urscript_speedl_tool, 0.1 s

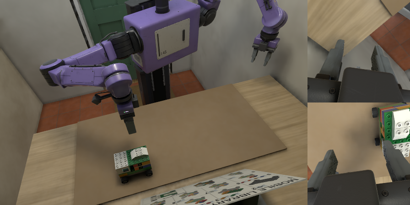R -145 552 449, 0 100 0, 25 0 -97, 80. L 469 579 803, 0 100 0, -76 0 64, 48. Base. Camera 754, -7 71 70, 100 10 0

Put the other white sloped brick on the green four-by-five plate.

halt
